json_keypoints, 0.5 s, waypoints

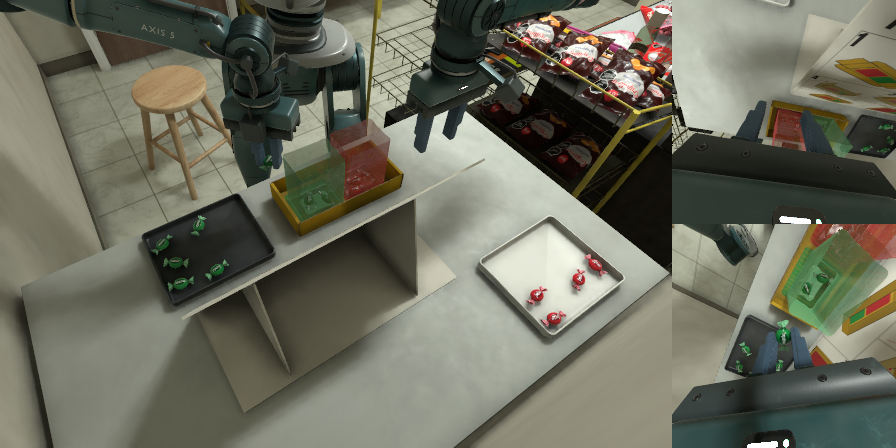R 384 -59 144, 0 0 -100, 36 93 0, 20. L 427 213 209, 0 1 -100, 42 -91 -1, 49. Base. Camera 903 -4 652, -59 7 -81, 11 99 1
{"right": {"points": [384.0, -58.5, 264.0, 376.9, -77.3, 144.0, 391.4, -40.1, 144.0]}, "left": {"points": [427.1, 212.7, 328.6, 441.2, 182.0, 208.4, 412.0, 244.5, 208.8]}, "base": [0.0, 0.0, 0.000]}

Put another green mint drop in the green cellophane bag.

{"right": {"points": [372.3, 12.5, 254.5, 375.4, -5.3, 134.5, 371.1, 30.8, 134.5]}, "left": {"points": [426.9, 212.8, 328.5, 441.0, 182.1, 208.3, 411.8, 244.6, 208.7]}, "base": [0.0, -0.3, 0.000]}
